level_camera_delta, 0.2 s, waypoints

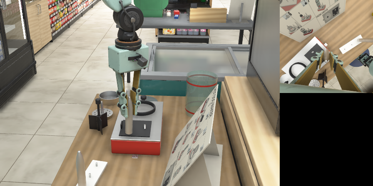R -44 579 1132, -1 100 -1, -83 -1 -55, 26. Camera 774, 0 41 91, 100 1 0

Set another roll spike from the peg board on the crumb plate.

R536489542501464499474
